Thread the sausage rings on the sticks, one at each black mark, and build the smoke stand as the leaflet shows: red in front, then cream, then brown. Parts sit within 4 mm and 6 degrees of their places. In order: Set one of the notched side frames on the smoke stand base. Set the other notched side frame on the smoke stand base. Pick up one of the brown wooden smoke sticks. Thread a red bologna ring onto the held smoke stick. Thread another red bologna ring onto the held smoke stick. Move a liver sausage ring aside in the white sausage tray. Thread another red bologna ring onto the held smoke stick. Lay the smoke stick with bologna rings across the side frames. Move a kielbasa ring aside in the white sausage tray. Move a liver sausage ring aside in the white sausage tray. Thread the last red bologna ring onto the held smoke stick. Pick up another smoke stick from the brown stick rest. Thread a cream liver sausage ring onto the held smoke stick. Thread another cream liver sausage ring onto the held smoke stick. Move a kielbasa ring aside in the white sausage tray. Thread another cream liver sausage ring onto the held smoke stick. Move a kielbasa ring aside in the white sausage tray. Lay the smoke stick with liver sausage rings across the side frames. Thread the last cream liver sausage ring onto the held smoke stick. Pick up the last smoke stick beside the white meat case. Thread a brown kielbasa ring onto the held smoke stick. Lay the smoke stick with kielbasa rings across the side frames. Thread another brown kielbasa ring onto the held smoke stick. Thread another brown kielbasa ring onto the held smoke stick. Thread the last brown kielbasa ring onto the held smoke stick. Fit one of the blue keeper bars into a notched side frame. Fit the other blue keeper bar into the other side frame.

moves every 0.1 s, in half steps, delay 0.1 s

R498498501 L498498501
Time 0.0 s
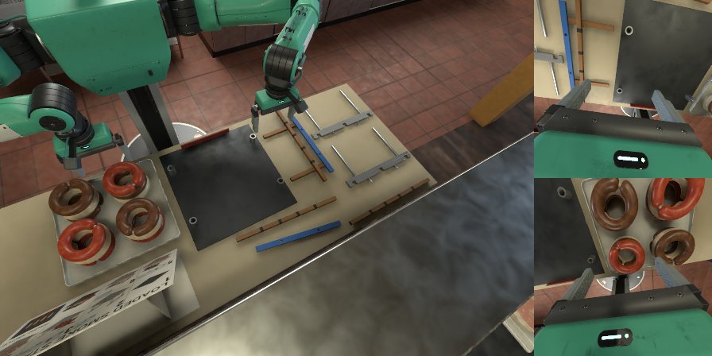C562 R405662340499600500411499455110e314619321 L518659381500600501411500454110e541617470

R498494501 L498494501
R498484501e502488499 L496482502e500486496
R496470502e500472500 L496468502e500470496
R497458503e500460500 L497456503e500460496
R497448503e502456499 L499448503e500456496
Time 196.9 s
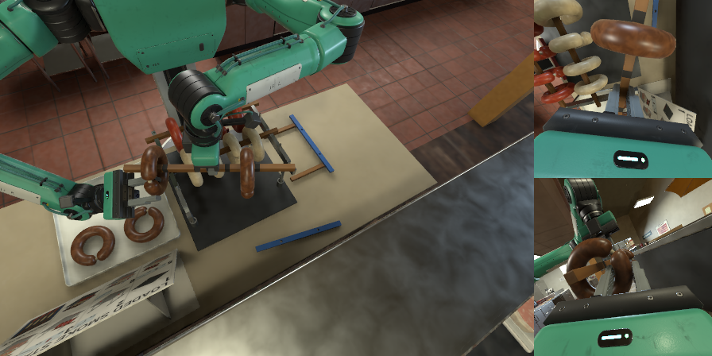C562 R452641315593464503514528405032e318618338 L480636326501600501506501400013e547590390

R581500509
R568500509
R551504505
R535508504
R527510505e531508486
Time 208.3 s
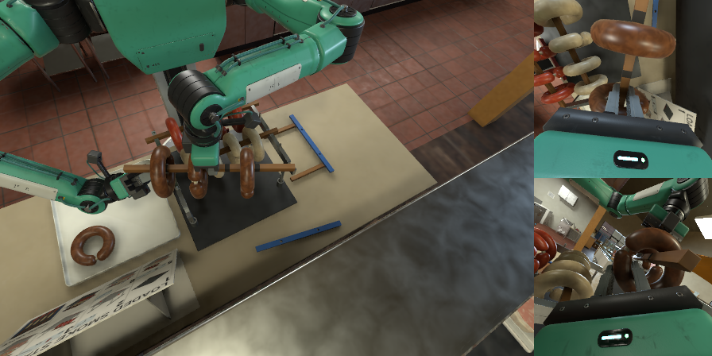C562 R453647334591469528499431427032e325614333 L480636326501600501506501400013e546590390

hold
hold
hold
hold
R500498504500500500522
hold
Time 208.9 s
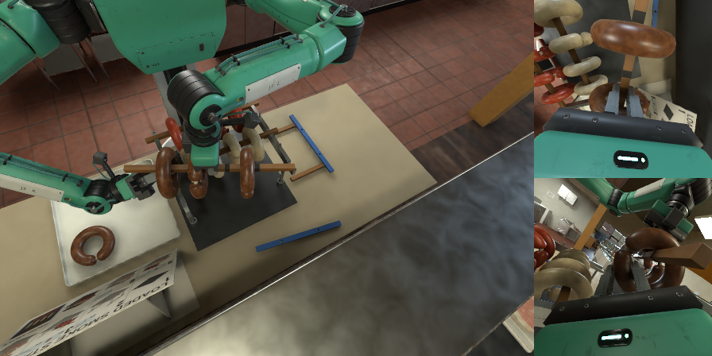C562 R455648334591469528499431427032e326615332 L480636326501600501506501400013e546590390

hold
hold
R499498503
R482502499
R465506496499500503496
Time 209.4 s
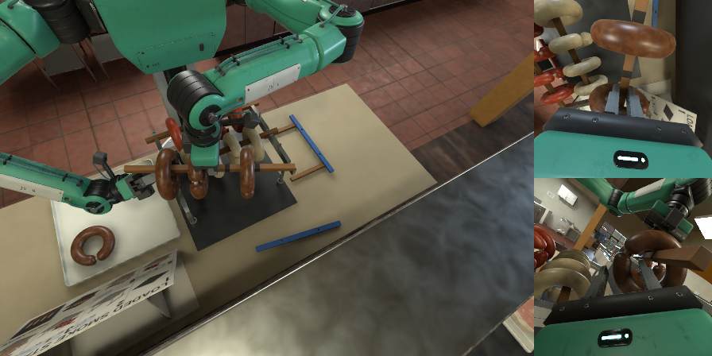C562 R454648334591469528499431427054e325614333 L480636326502600501506501400013e546590389

R448512491498500505500
R441518485498498510500
R443532476494492525500e476468515
R449546466491488542500e476462515 L502494504499502503500
R450554459488488552500e479474516 L502494504499514503500
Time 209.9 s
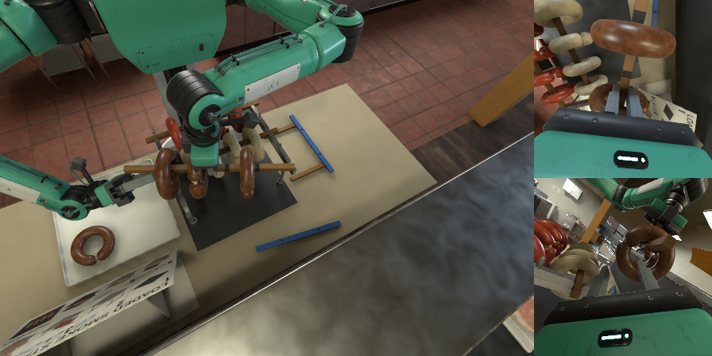C562 R441654330593480531508430429050e318610338 L480636326502600501506501400013e546590390

R448558458486488555500e481478515 L502494504500530500500
R444558455486488557500e494480505 L500492504500550500500
R442558456486488557500e505480496 L500492504500566500500
R442558456486486557500e510484489 L502494504500576500500
R441558457486486557500e520488482 L502494504500584500500
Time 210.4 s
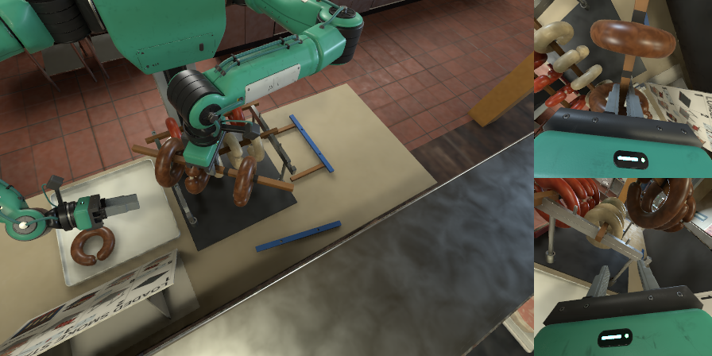C562 R426670317586530541550437441050e313604341 L480636326502600501470501405013e546590390

R438558456486486557500e525492478 L502494504500588500500
R437556454486486557500e530488475 L502492504498588501500
R435556455487486559500e539492469 L502492504500588500500
R435554455487486559500e544494467 L502492504500588500500
R436554457486486557500e548502465 L501494502500588500500
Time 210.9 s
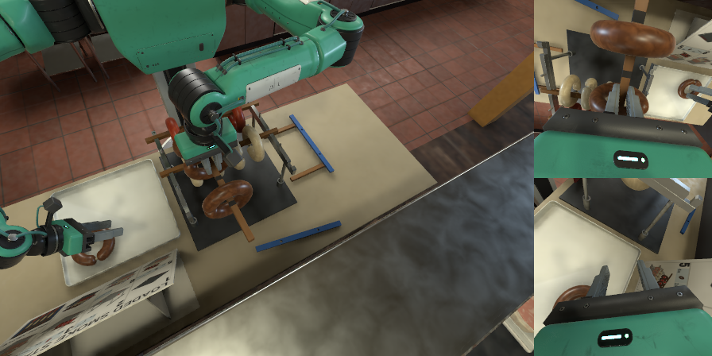C562 R409686304552574543583467456050e319601337 L480636326501600499409501459013e547592390

R439554458487486554500e550504466 L500494504500588500500
R446558470489488547500e552512465 L500494504502588499500
R460560485491490537500e541522475 L502492504500588500500e493502494
R478552501495494522500e531526481 L500492504500588500500
R492538510498498510500 L501492506499588498500
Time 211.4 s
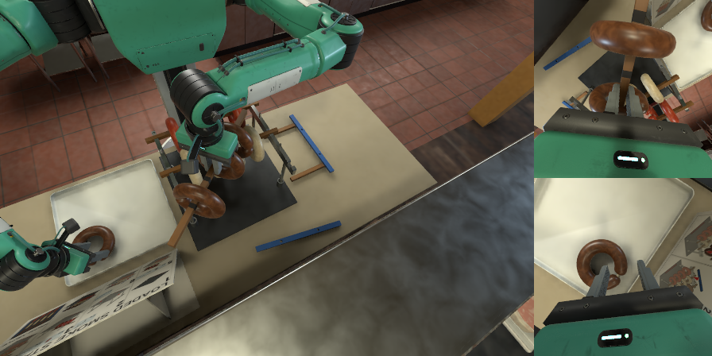C562 R393702293510592537594503467050e329603330 L480636325500600499409500541013e547593390

R500516509 L500492504499588498500
L502494504500586500500
R502498504 L502494504500578500500
L502494504499566498500e493500494
L502494504499548498500
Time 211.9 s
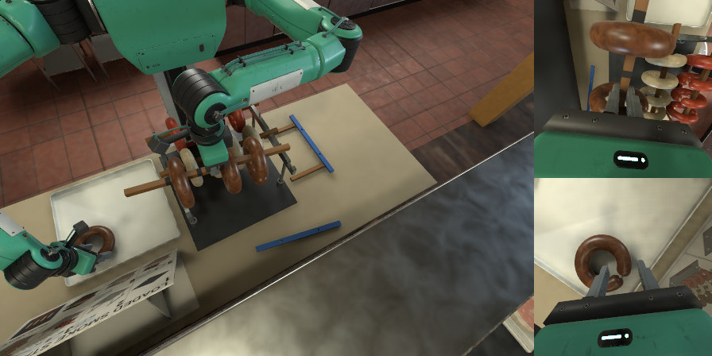C562 R392707294505593536594507468050e331605329 L480636325498600499468500595013e548596390

L500492504499532498500
L500494504499516498500
hold
hold
hold
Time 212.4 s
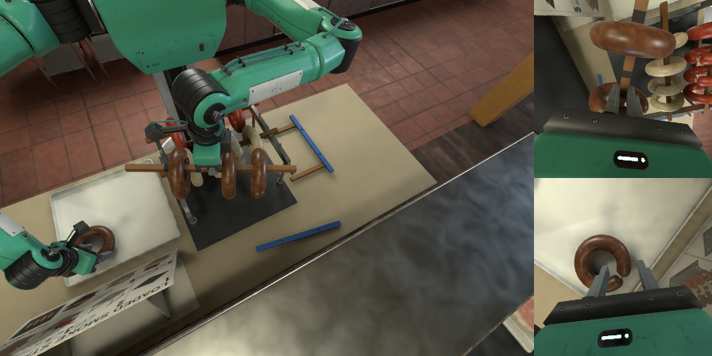C562 R392707294505593536594507468050e331605328 L480636325499600499494501600013e547596390

R500510509499498503500 L502492505
R500522513
R501528517499500503500
R502528514
R502526514
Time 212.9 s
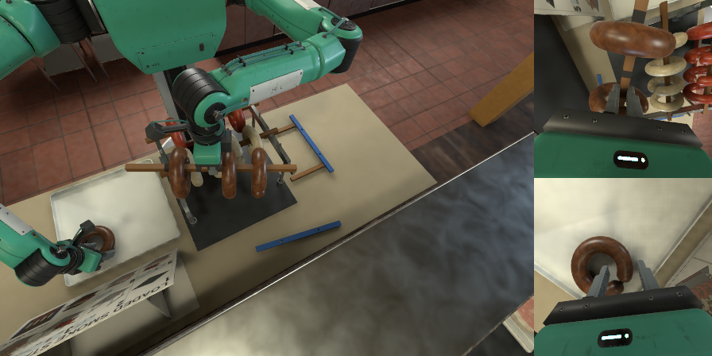C562 R392712296504593536594509468050e332606328 L480636326499600499494501600013e548596390

R501520513
R501512511
hold
R501496502
R501496502500500500460
